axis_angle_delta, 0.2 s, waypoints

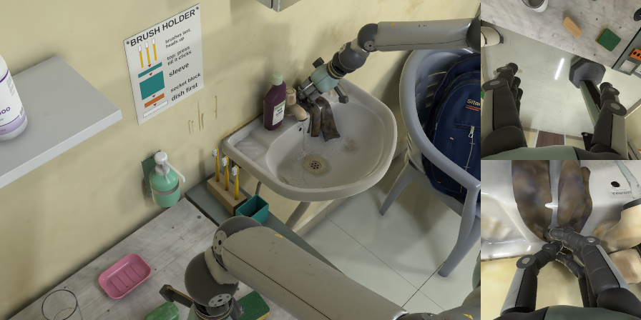R 716 -447 122, 52 -1 -86, 18 98 10, 0, tips 0 -6 145, 23 -7 140, 0 10 150, -23 -6 144. L 459 446 339, 0 0 -100, 0 -100 0, 126, tips 0 76 145, 23 -74 147, 0 -74 147, -23 -74 147. Base. Camera 233 755 1259, 34 -57 -75, -85 -53 1

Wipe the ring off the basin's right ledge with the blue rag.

right position: 0.2 0.9 -0.5; rotation: 0.06 0.22 0.97 0.2; gripper: 0.0; thumb: 0.0 1.1 -0.5; index: 0.0 0.5 0.4; middle: 0.0 -1.6 -0.6; ring: 0.0 0.1 0.0
left position: 0.1 0.0 0.0
base: 0.0 0.0 0.0
